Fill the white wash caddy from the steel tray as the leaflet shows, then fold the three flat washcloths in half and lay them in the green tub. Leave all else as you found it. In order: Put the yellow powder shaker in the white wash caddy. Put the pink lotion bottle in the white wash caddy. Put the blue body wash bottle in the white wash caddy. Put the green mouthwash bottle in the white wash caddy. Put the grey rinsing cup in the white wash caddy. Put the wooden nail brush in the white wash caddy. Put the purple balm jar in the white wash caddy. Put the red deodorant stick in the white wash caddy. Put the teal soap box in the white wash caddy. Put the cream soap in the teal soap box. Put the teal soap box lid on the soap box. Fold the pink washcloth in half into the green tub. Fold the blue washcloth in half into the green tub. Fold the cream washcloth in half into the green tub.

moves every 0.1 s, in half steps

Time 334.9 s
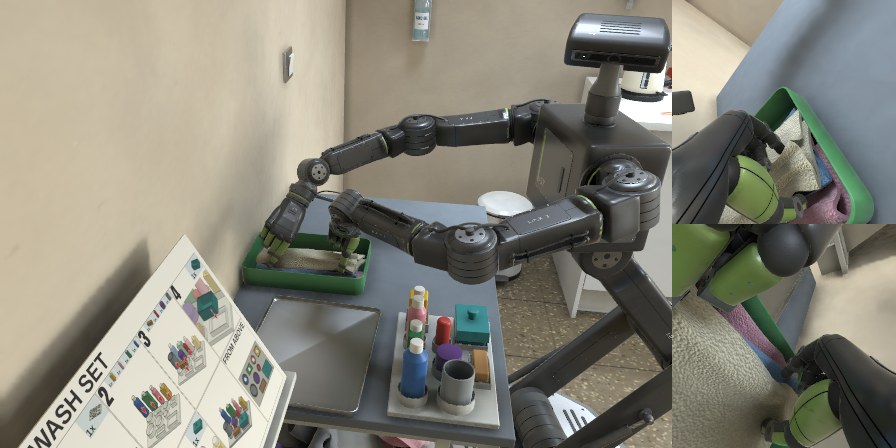C528 R465693566457590508483500402032t515514624i515579626m506544574r490540566l478539559e553633621 L505693560481598502483499401033t515486624i515421626m506456574r490460566l478461559e562640486

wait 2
Ll501500500
R504496501 L501496501
hold
R503494503 L503494500
R504494504
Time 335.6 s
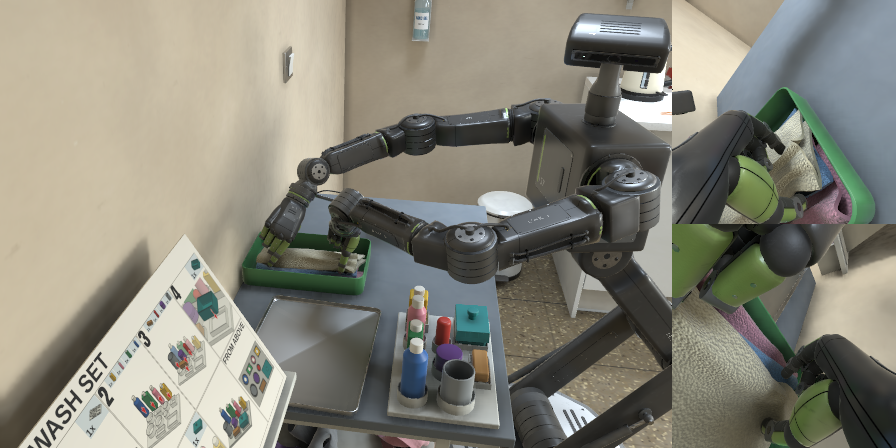C528 R465692566457590508483500402032t515514624i515579626m506544574r490540566l478539560e553633621 L505693560481598502483499401033t515486624i515421626m506456574r490460566l479461560e562640486

hold
R504496501 L503496500
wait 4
R504496501
hold
R504498501
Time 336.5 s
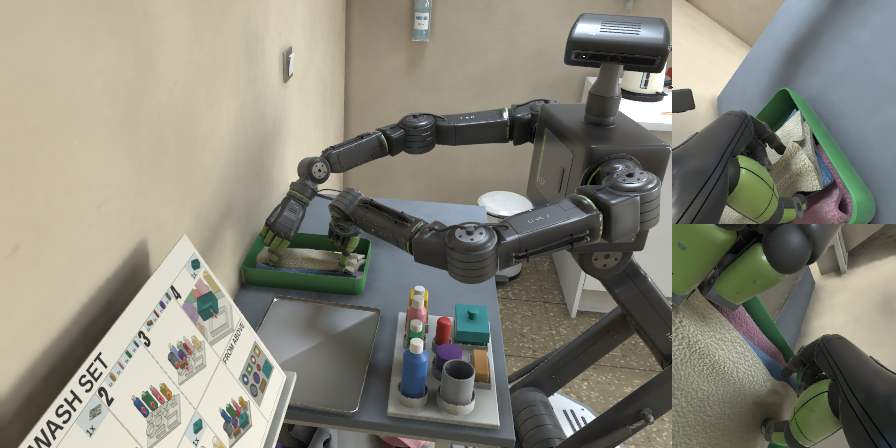C528 R466692567457590508483500402032t515514624i515579626m506544574r490540566l478539560e553633622 L505692560481598502483499401033t515486624i515421626m506456574r490460566l479461560e562640486

hold
hold
hold
R504492501 L503492500
R504486501 L503488500
R504480501 L501482501
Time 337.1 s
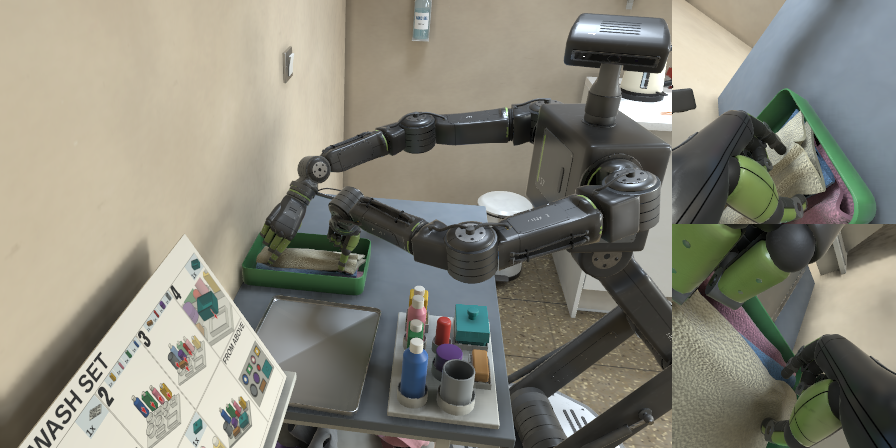C528 R466691567457590508483500402032t515514624i515579626m506544574r490540566l478539560e553632623 L505691560481598502483499401033t515486624i515421626m506456574r490460566l479461560e562639486

R507478501 L501476501
R506472503e499480504 L503470503
R504468504 L504468501
R506464503 L504468501e497480500
R507466504 L503468500e496478502
